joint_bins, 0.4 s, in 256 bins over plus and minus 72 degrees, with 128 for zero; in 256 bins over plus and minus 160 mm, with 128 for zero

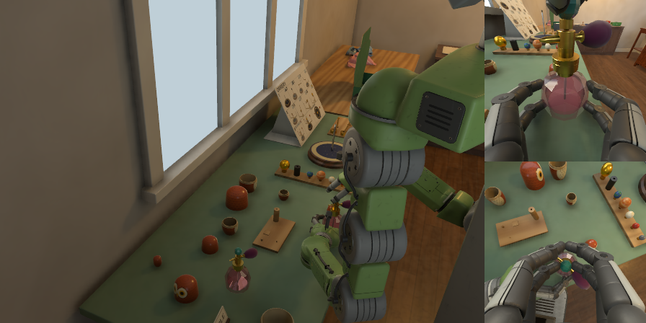R joints -14 -45 50 106 149 93 -116, 443 -127 976, 55 7 -83, 19 -98 4, 0, tips 19 -6 146, 18 7 146, -18 17 146, -18 -16 146. L joints -27 -9 -3 84 95 -36 3, 427 -125 853, 48 -83 -29, -86 -50 0, 62, tips 19 38 146, 18 -40 146, -18 -38 146, -18 37 146. Torso joints 806. Base. Camera -319 790 1766, 70 -50 -51, -57 -82 2

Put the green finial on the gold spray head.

128 128 128 128 128 128 128 46 128 115 130 128 142 130 128 135 130 128 121 130 128 128 128 128 128 128 128 96 128 128 128 128 128 128 129 128 128 129 128 128 128 128 128 128
